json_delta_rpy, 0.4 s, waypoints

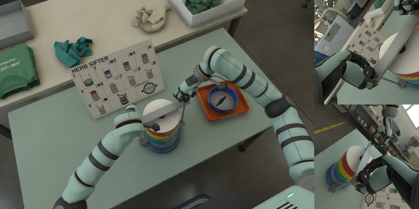R 537 -110 313, 0 -1 -100, 15 99 -1, 38, tips 12 14 104, 18 65 106, 4 65 105. L 536 107 311, -1 1 -100, -97 23 1, 38, tips 13 -14 105, 18 -65 105, 4 -64 105. Base. Camera 194 154 1062, 43 -18 -89, -43 -90 -3

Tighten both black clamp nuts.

{"right": {"position": {"x": 1.3, "y": 0.4, "z": 0.2}, "rotation": {"roll": 0.4, "pitch": -0.1, "yaw": 44.4}, "thumb": {"thumb_x": 0.1, "thumb_y": -0.4, "thumb_z": 0.0}, "index": {"index_x": 0.0, "index_y": 0.7, "index_z": 0.0}}, "left": {"position": {"x": -0.1, "y": -0.4, "z": 0.6}, "rotation": {"roll": -0.4, "pitch": -0.4, "yaw": 44.2}, "thumb": {"thumb_x": -0.2, "thumb_y": -0.4, "thumb_z": 0.0}, "index": {"index_x": 0.0, "index_y": 0.1, "index_z": 0.0}, "middle": {"middle_x": 0.0, "middle_y": 0.1, "middle_z": 0.0}}, "base": {"forward": 0.2, "left": 0.0, "turn_left": 0.0}}
